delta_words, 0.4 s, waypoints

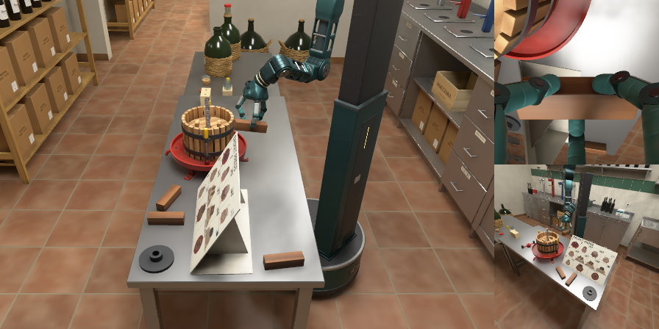R 30 744 1376, -15 98 -15, 93 8 -37, 42, tips 0 -27 151, 23 13 151, -29 17 153. Base. Camera 982, 1 57 82, 100 -2 0

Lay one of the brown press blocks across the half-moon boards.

R left 97 up 50 near 8 tipaway 3 cw 2 tipleft 1 close 15t500505499i494496498m513492495 B500500500
